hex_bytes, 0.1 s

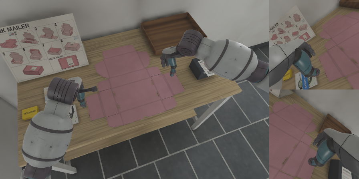R 195 756 567, 8 97 -22, -32 23 92, 62, tips 21 17 153, 30 99 155, 6 99 154. L -247 743 380, 3 99 -10, 33 -10 -94, 62, tips 21 -17 153, 30 -99 155, 6 -99 154. Base. Camera 1658, 1 87 50, 100 -1 0

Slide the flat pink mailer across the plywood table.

77E84F8808298117F77A28008008008008008008008008008A075087576E8108057AC800800800800800800800800800800800800
